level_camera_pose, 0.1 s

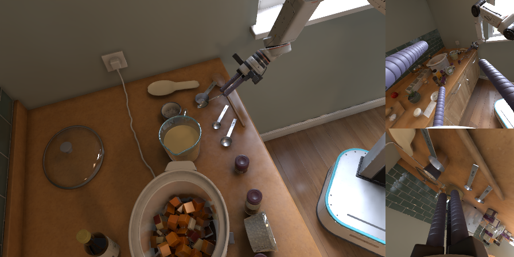R 46 834 712, -76 53 -38, 47 85 24, 12. L 675 419 6, -81 7 58, 59 11 80, 116. Camera 923, -7 83 55, 100 9 0
R512708428424553462547585524012 L669605251419507558559511580116

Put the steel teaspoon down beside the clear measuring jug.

R507715426424553463547585523000
